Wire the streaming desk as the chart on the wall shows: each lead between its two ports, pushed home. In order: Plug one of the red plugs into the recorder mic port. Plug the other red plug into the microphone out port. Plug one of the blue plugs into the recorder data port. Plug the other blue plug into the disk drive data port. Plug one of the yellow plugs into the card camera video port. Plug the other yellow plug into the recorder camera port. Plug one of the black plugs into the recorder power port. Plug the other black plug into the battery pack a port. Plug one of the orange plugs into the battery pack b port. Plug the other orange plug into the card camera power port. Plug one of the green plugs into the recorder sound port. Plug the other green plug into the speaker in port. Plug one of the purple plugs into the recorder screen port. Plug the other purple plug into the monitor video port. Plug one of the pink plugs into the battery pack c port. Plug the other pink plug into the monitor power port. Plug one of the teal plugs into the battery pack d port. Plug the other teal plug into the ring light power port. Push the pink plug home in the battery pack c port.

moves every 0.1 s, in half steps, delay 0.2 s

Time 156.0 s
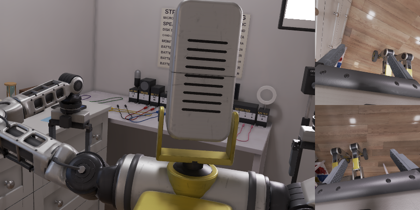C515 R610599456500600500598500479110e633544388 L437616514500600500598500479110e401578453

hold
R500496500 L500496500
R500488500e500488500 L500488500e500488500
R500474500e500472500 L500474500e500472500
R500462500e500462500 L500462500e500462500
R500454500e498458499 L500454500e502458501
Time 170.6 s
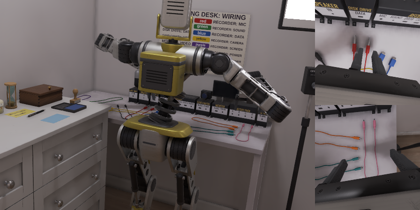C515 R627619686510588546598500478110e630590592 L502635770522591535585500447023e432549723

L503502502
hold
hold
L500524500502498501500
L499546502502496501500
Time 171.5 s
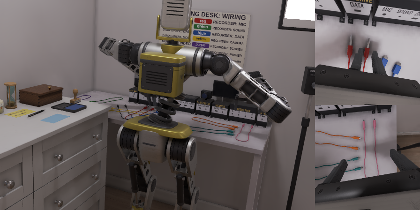C515 R627620686510588546598500478110e630591592 L504645771521591537586500449023e437555726

L498516499
L500510500
hold
L500502500
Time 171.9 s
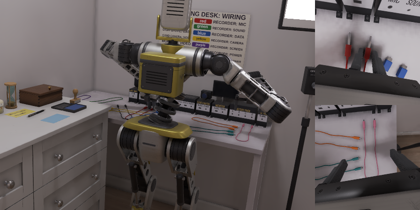C515 R627620686510588546598500478110e630591592 L503651771521591537587501450023e439558727

L500502500500500500477
hold
hold
hold
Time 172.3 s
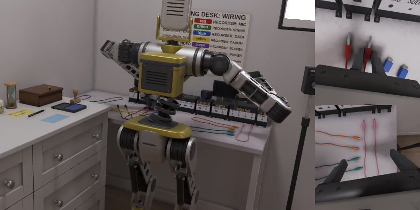C515 R627620686510588546598500478110e630591592 L503651771521591537587500450012e439558727

hold
hold
L486498473
L472490449500498500500e448502474
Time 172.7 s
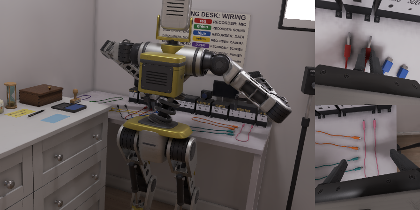C515 R627620686510588546598500478110e630591592 L504651771521591537587501450012e439558727

L469464447500496500500e444496469
L480438460500492500500e451476473
L506424485500490500500
L533426510498490499500
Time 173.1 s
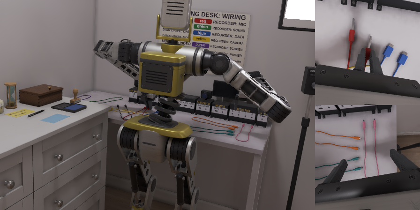C515 R627619686510588546598500478110e630591592 L498646761520591538588500452012e431558723

L560456536498490499500
L574496551500492500500
L563526551500494500500
L541536545
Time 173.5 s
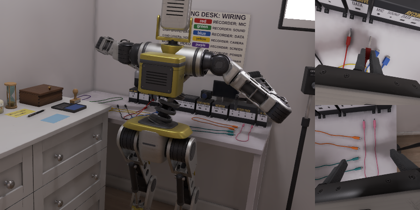C515 R627619686510588546598500478110e630591592 L507634765518591538591500459012e433553724

L522534534
L512524523
L505512512e516500505
Le510494503
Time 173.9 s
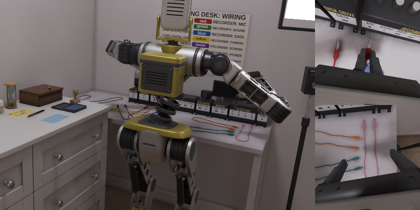C515 R627619686510588546598500478110e630591592 L515641774517591539592500461012e446557730

hold
hold
hold
hold
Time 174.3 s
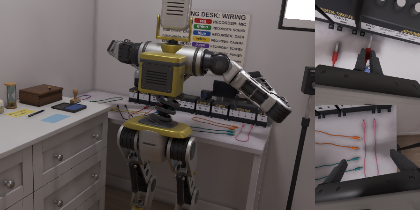C515 R627620686510588546598500478110e630591592 L516642774517591539592500461012e448557730

hold
hold
L498500508
L495500513
